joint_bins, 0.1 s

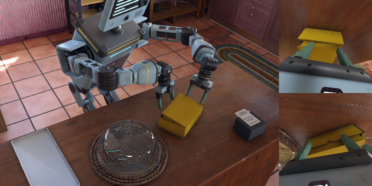R joints 131 15 -101 93 92 -78 77, 527 -14 86, 20 3 -98, -3 100 2, 100. L joints 125 27 -98 68 116 -74 -51, 623 121 94, 0 -39 -92, 100 2 -1, 77. Torso joints 396. Base. Camera 1182 -1026 1104, -50 60 -63, 74 67 5

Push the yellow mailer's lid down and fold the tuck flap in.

128 128 128 128 128 128 128 232 128 128 128 128 128 128 128 181 128 128 128 128
